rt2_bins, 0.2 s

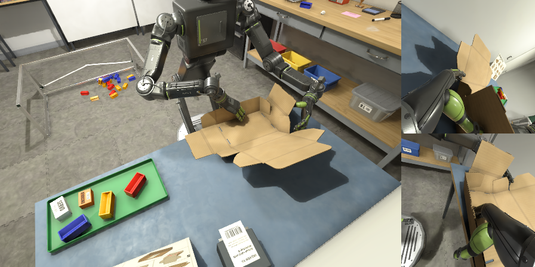R 409 -56 25, -19 3 -98, 55 83 -8, 96, tips 16 -8 123, 21 105 124, 4 106 125, -12 107 122, -28 104 102. L 599 134 94, -23 -97 -8, -96 21 19, 96, tips 15 24 116, 21 -118 117, 4 -118 118, -12 -119 115, -28 -114 95. Base. Camera 1075 -498 760, -62 25 -74, 42 91 -4

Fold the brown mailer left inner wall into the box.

0 128 128 128 128 128 128 1 128 128 128 128 128 128 128 128 128 128 128 128 128 128 128 113 124 131 127 121 127 0 128 128 128 128 128 128 128 128 128 128 128 128 128 128 128 128 128 128
